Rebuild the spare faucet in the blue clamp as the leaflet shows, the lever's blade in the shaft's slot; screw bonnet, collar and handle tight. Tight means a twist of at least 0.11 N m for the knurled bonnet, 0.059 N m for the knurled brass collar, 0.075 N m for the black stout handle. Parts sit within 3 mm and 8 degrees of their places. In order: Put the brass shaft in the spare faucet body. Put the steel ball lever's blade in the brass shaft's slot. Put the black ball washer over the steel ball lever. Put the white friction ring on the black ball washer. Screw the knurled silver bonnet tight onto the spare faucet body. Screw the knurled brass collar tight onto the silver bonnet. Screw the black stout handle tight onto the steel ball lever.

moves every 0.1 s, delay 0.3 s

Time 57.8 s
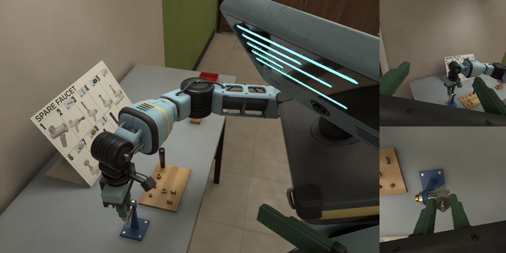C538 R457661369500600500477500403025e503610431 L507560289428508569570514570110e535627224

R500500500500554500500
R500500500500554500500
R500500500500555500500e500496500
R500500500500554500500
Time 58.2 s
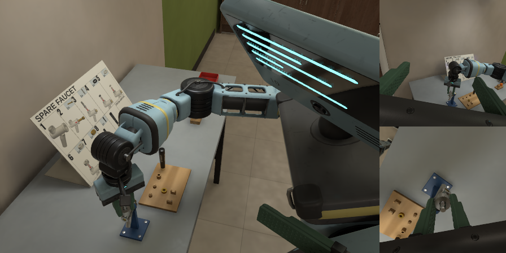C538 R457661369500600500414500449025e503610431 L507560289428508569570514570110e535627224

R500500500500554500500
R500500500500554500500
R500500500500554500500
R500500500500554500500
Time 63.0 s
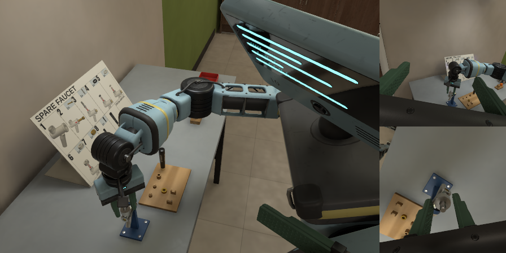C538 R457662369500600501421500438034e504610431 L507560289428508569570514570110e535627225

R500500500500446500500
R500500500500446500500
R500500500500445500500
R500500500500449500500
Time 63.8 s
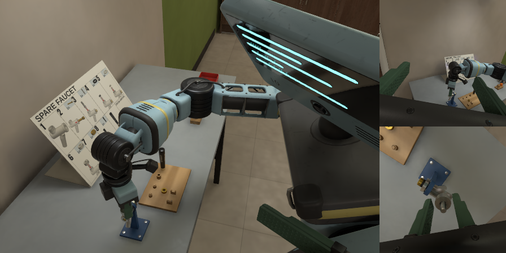C538 R457662369500600500561500421034e504610431 L507560289428508569570514570110e535627225

hold
hold
hold
R500500500500504500500
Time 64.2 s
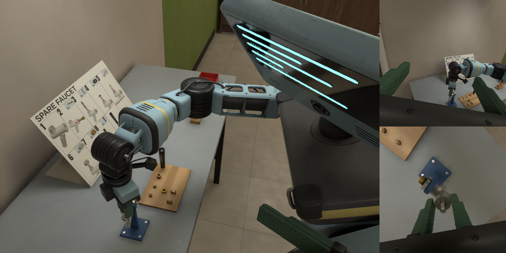C538 R457662369500600500564500423025e504610431 L507560289428508569570514570110e535627225

R500500500500523500500
R500500500500543500500
R500500500500552500500
R500500500500554500500
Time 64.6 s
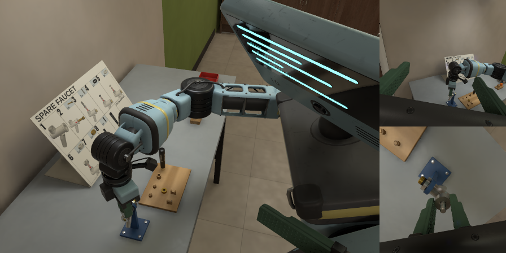C538 R457662369500600500559500419025e504610431 L507560289428508569570514570110e535627225

R500500500500554500500
R500500500500554500500
R500500500500554500500
R500500500500555500500
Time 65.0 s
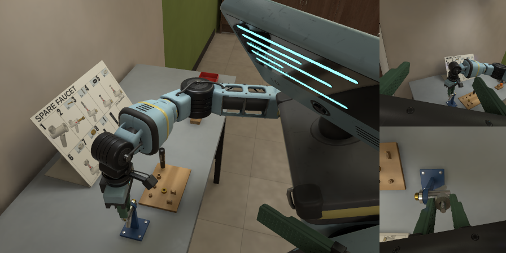C538 R457662369500600500487500401025e504610431 L507560289428508569570514570110e535627225

R500500500500554500500
R500500500500554500500e500496500
R500500500500554500500
R500500500500555500500
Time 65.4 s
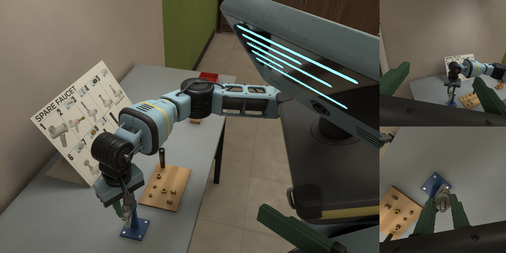C538 R457662369500600500419500441025e504610431 L507560289428508569570514570110e535627225

R500500500500555500500
R500500500500554500500
R500500500500554500500
R500500500500554500500
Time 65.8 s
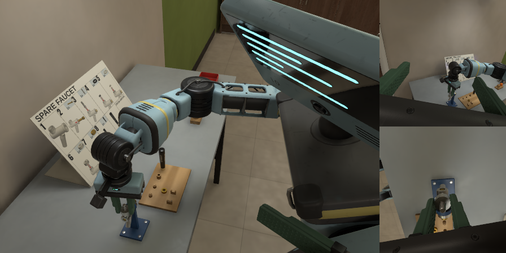C538 R457662369500600500402500518025e504609431 L507560289428508569570514570110e535627225

R500500500500554500500
R500500500500555500500
R500500500500554500500
R500500500500554500500
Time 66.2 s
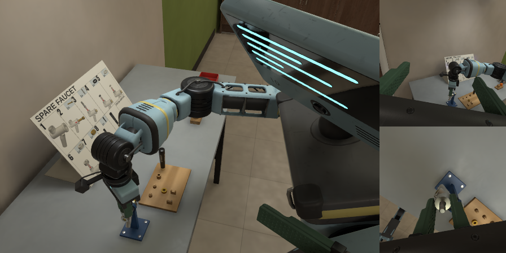C538 R457662369500600500445500583025e504609431 L507560289428508569570514570110e535627225

R500500500500554500500
R500500500500555500500
R500500500500555500500
R500500500500554500500
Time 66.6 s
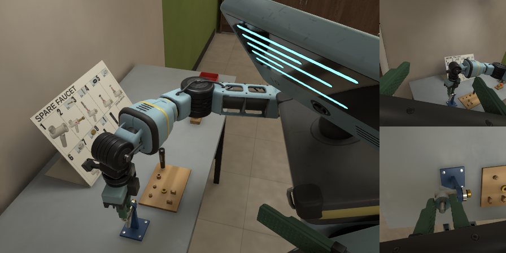C538 R457662369500600500522500598025e504610431 L507560289428508569570514570110e535627225

R500500500500554500500
R500500500500554500500
R500500500500555500500
R500500500500551500500
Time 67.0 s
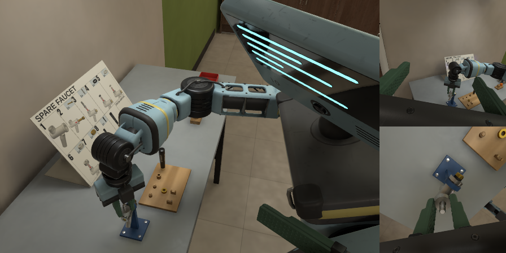C538 R457662369500600500586500552025e504610431 L507560289428508569570514570110e535627225

R500500500500531500500
R500500500500511500500
R500500500500502500500
hold
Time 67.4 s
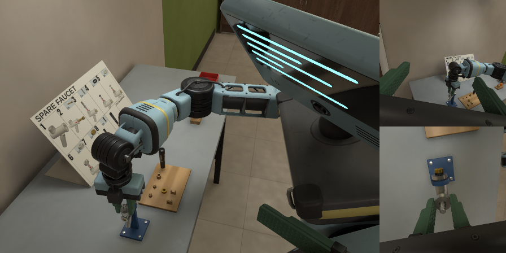C538 R457662369500600500598500479025e504610431 L507560289428508569570514570110e535627225

R500500500500500500515
R500500500500500500509
hold
hold
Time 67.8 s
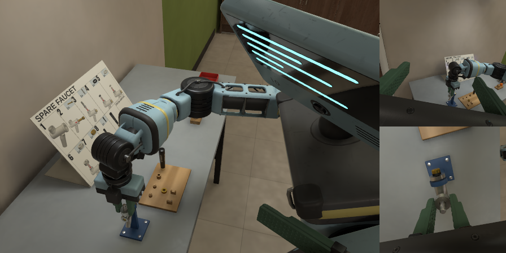C538 R457662369500600500597500475025e504610431 L507560289428508569570514570110e535627225

R500500500500496500500
R500500500500479500500
R500500500500460500500
R500500500500450500500
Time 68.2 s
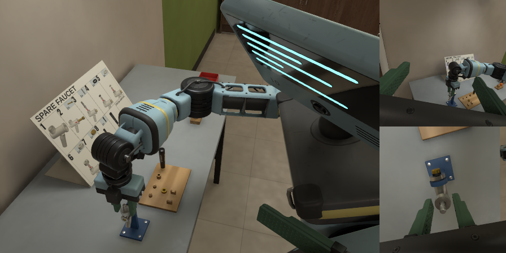C538 R457662369500600500597500476034e504610431 L507560289428508569570514570110e535627225

R500500500500448500500
R500500500500448500500
R500500500500448500500
R500500500500448500500
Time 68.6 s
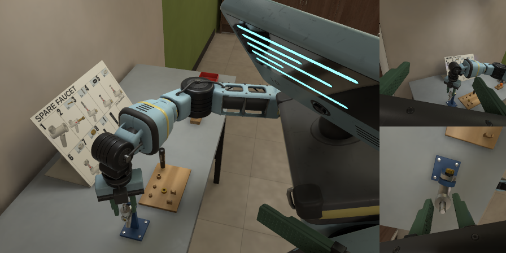C538 R457662369500600500594500534034e504610431 L507560289428508569570514570110e535627225

R500500500500448500500
R500500500500448500500
R500500500500448500500
R500500500500448500500
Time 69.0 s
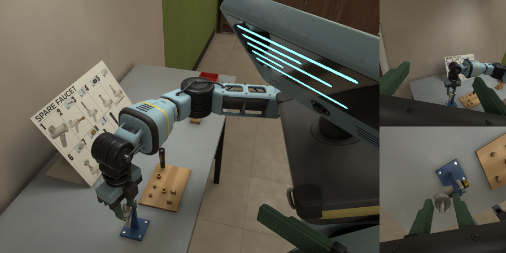C538 R457662369500600500544500590034e504610431 L507560289428508569570514570110e535627225

R500500500500449500500
R500500500500448500500
R500500500500448500500
R500500500500448500500
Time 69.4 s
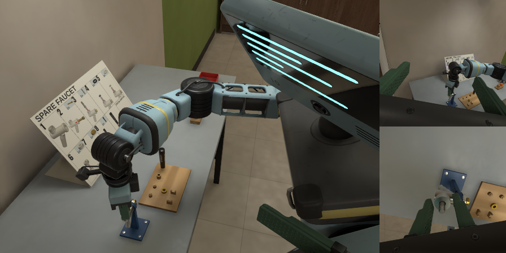C538 R457662369500600500468500595034e504610431 L507560289428508569570514570110e535627225

R500500500500448500500
R500500500500448500500
R500500500500448500500
R500500500500448500500
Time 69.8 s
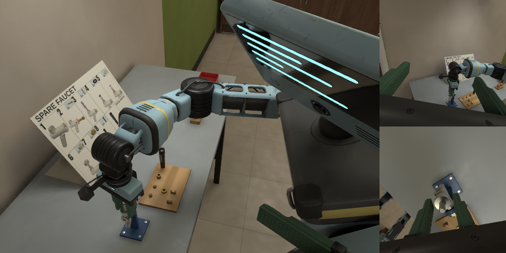C538 R457662369500600500411500545034e504610431 L507560289428508569570514570110e535627225

R500500500500449499500
R500500500500449499500
R500500500500448500500
R500500500500447500500
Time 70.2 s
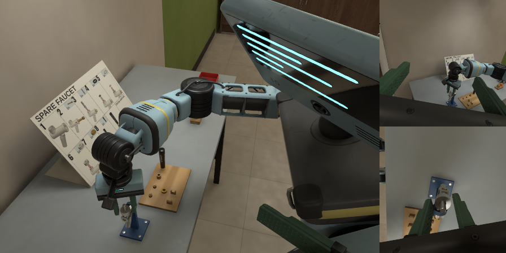C538 R457662369500600500404500470034e504610431 L507560289428508569570514570110e535627225

R500500500500448500500
R500500500500448500500
R500500500500452500500
R500500500500470500500
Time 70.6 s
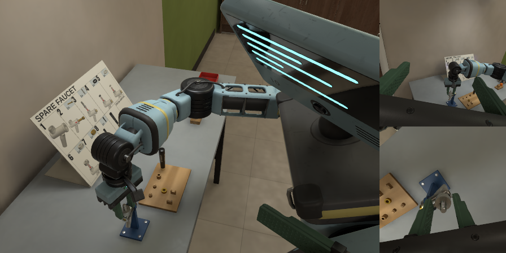C538 R457662369500600501453501412034e504610431 L507560289428508569570514570110e535627225

R500500500500489500500
hold
R500500500500500500466
hold
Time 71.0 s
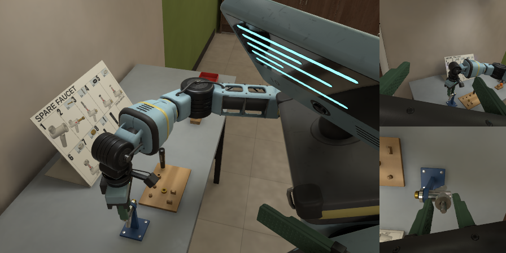C538 R457662369500600500506500400034e504610431 L507560289428508569570514570110e535627225

hold
hold
R500500500500504500500
R500500500500523500500
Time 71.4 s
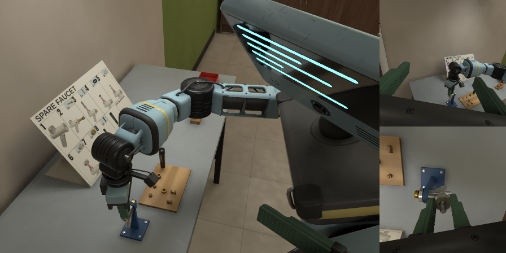C538 R457662369500600500507500400025e504610431 L507560289428508569570514570110e535627225

R500500500500543500500
R500500500500553500500
R500500500500555500500
R500500500500556500500
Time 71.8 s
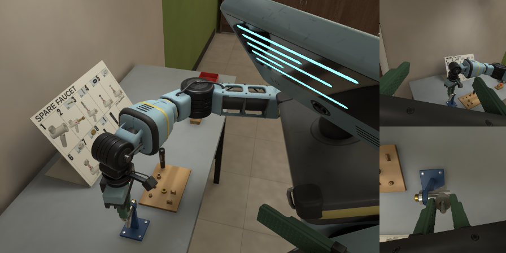C538 R457662369500600500484500401025e504610431 L507560289428508569570514570110e535627225

R500500500500555500500
R500500500500555500500
R500500500500555500500
R500500500500555500500e500496500
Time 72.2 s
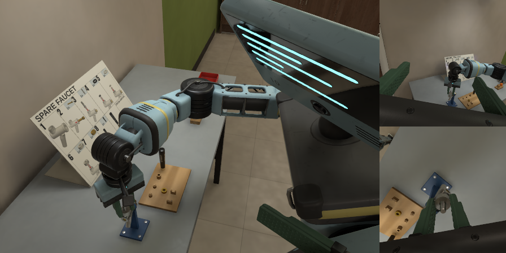C538 R457662369500600500417500444025e504610431 L507560289428508569570514570110e535627225

R500500500500555500500
R500500500500555500500
R500500500500556500500
R500500500500556500500
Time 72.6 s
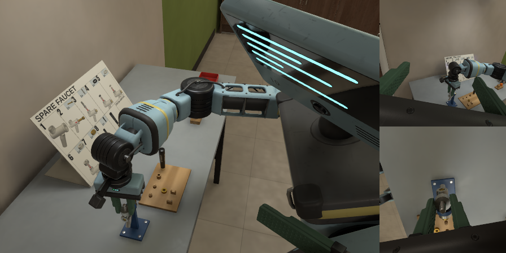C538 R457662369500600500402500522025e504610431 L507560289428508569570514570110e535627225

R500500500500556500500
R500500500500556500500
R500500500500555500500
R500500500500556500500
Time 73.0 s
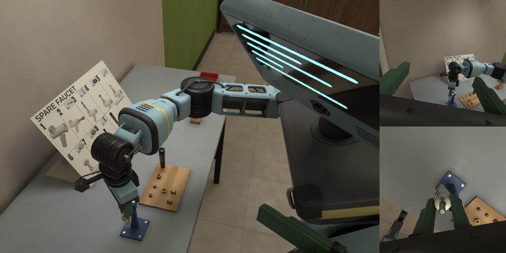C538 R457662369501600500449500586025e504610431 L507560289428508569570514570110e535627225

R500500500500557500500
R500500500500557500500
R500500500500556500500
R500500500500556500500
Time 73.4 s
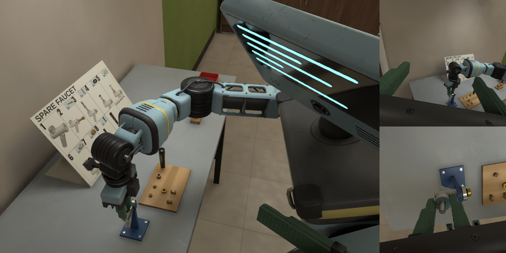C538 R457662369500600500528500596024e504610431 L507560289428508569570514570110e535627225

R500500500500552500500
R500500500500533500500
hold
hold
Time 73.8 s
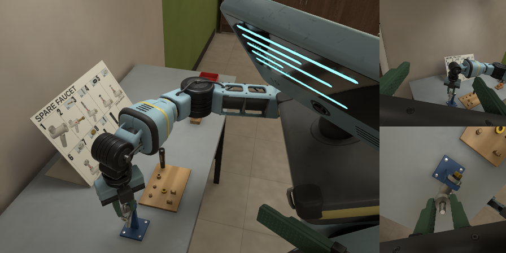C538 R457662369500600500589500546025e504610431 L507560289428508569570514570110e535627225

hold
R500500500500501500515
R500500500500501500512
hold
hold
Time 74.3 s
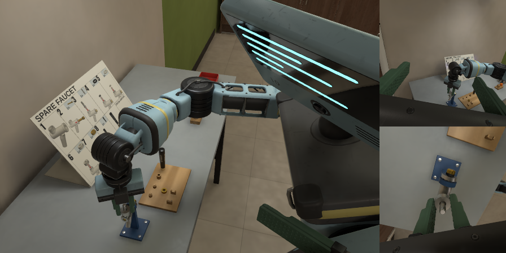C538 R457662369500600500596500528025e504610431 L507560289428508569570514570110e535627225

hold
hold
R500497500500494500493
R500493500500486500500
R500487500500474500500
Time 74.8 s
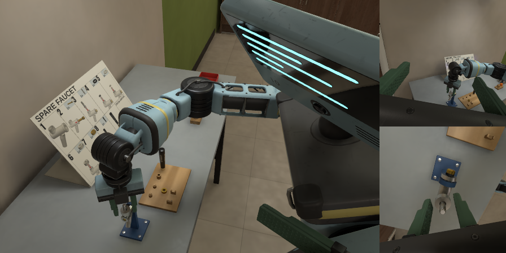C538 R457662369500600500596500527037e504610431 L507560289428508569570514570110e535627225

R500482500500463500500
R501478502500455500500
R503479505500451500500
R507485513500449500500
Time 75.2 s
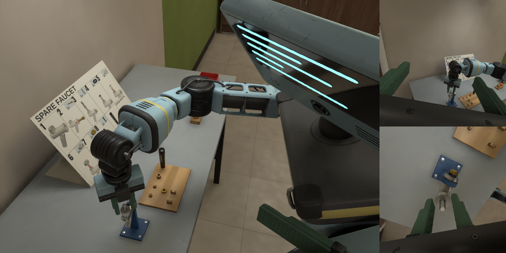C538 R457659369500600500588500547030e504608431 L507560289428508569570514570110e535627225

R510493521500448500500
R513505527500449500500
R515515530500449500500
R515523530500449499500
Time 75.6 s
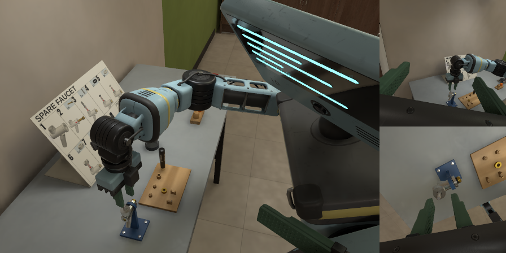C538 R459651372500600500537500593030e504604434 L507560289428508569570514570110e535627225

R514527528500449499500
R514530527500449500500
R514530527500449500500
R514530528500449500500
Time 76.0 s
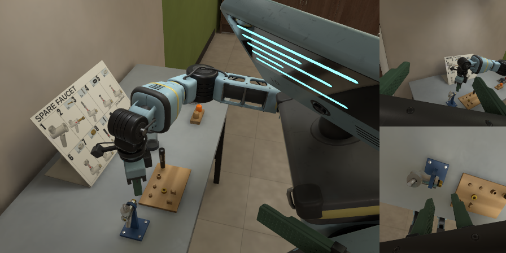C538 R465656384500600500462500592030e507608449 L507560289428508569570514570110e535627225

R514530527500449500500e514511527
R514529526500449500500e515509525
R513527525500450500500
R511523522500453500500
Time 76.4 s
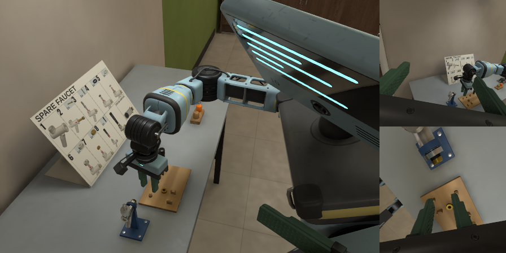C538 R471669396500600500409500541030e512615461 L507560289428508569570514570110e535627225

R509521518500458500500
R506513512500468500500
R504508507501480500500
R501503503501490500500
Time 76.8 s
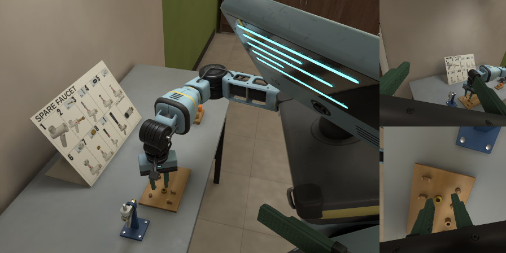C538 R476681407500600500405500469030e519619471 L508560289428508569570514570110e535627225

R500501501
hold
hold
R500503500
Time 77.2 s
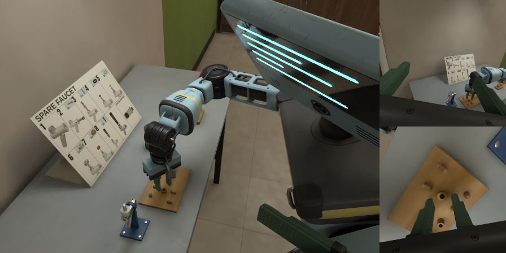C538 R478685410500600500421500439030e521621474 L508560289428508569570514570110e535627225

R501507500
R501512501
R501514501
R500512500
R500507500
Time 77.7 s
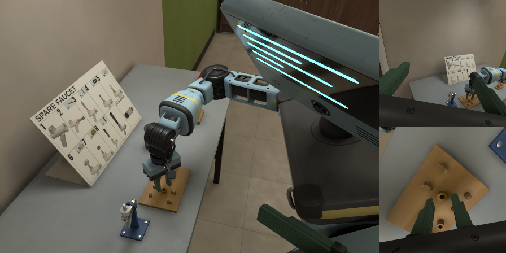C538 R478686410500600500421500439030e521622474 L507560289428508569570514570110e535627225

hold
hold
R500500500500500500493
hold
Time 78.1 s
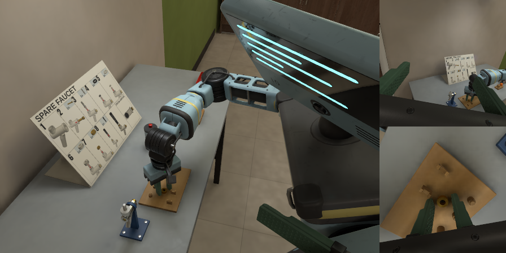C538 R478691411500600500421500439030e521624474 L507560289428508569570514570110e535627225

R500500500500500500493
R500500500500500500493
hold
R500500500500500500493
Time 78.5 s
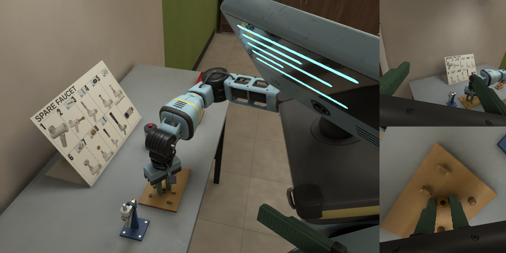C538 R478691411500600500421500439023e521624474 L507560289428508569570514570110e535627225

hold
hold
hold
hold
